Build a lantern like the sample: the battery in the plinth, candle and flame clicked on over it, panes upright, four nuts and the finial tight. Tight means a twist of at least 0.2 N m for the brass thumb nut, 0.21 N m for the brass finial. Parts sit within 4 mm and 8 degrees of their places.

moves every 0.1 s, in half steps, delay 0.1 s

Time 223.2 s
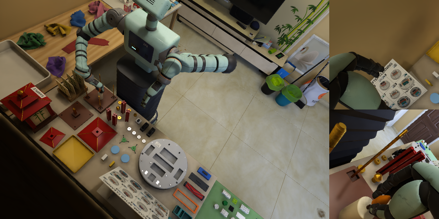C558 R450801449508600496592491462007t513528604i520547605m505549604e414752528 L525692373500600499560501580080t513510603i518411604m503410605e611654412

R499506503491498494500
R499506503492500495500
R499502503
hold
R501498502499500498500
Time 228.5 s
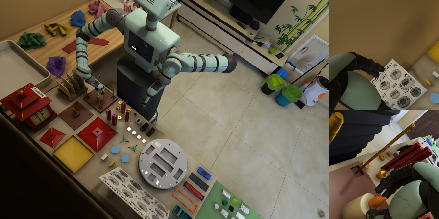C558 R450803448500600500593500463026t513520605i520559605m506559605e414752525 L525692373500600499560501580080t513510603i518411604m503410605e611654412

hold
hold
Rt500504500i500496500m500496500
Rt500505500i500495500m500495500
Rt500505500i500494500m500495500
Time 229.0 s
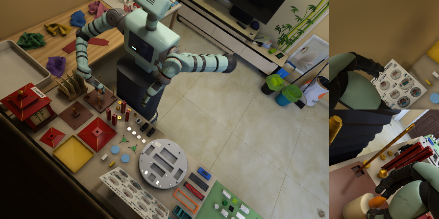C558 R450803449500600500593500463020t513523605i520556605m506556605e414752525 L525692373499600499560501580080t513510603i518411604m503410605e611654412

Rt500505500i500494500m500494500
Rt500505500i500494500m500495500
Rt500505500i500494500m500494500
Rt500500499i499497500m500494500
Rt500505499i499496499m500498499
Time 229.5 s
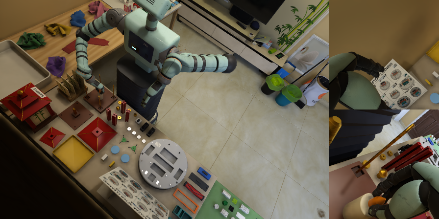C558 R450803449500600500593500463010t513527605i521549606m506549606e414752525 L525692373499600499560501580080t513510603i518411604m503410605e611654412

Rt501513496i498494498m499495497
Rt502519494i498491497m499494496
Ri498491496m499493496
Rt502518494i498490496m500492496
Ri498489496
R503500501t502518493
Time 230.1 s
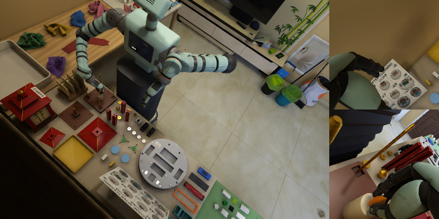C558 R450803449500600500593500463007t513529605i520549606m505548605e414752525 L525692373499600499560501580080t513510603i518411604m503410605e611654412

R503502501
R501504502t502519493i497489496m499491496
R501506502
R501506502
R501506502
